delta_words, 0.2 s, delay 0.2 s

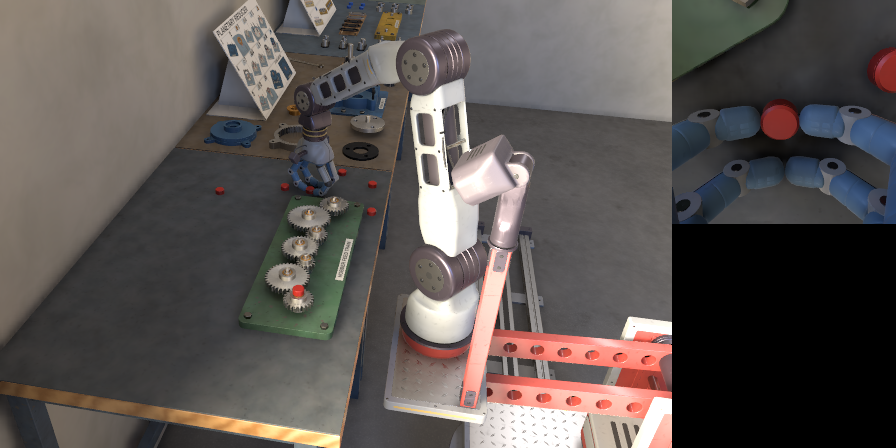R -28 828 1403, 0 100 -1, -82 1 58, 22, tips 19 -21 131, 18 17 131, -18 8 131, -18 -8 131. Base. Camera 826, 2 55 83, 100 -3 0

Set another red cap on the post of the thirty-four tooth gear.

R left 1 up 19 near 6 close 20t500513496i500486493m500487492r500513492 B500500500
